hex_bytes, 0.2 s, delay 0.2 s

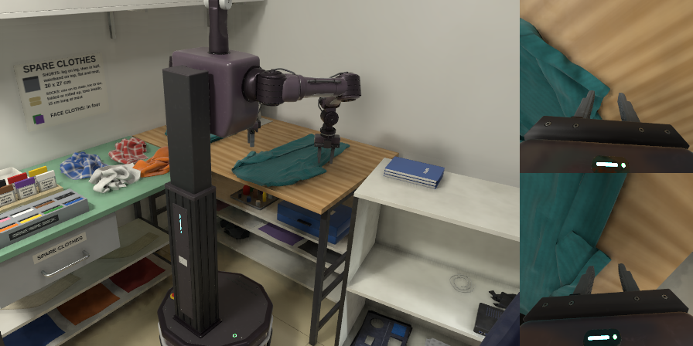R 313 797 1801, 0 100 0, 100 0 -9, 44. L -29 797 2005, 0 100 0, -23 0 97, 43. Base. Camera 1661, 1 43 90, 100 -2 0

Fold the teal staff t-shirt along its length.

80880A8AE800800800A197EE80B8AA800800800A33800800800
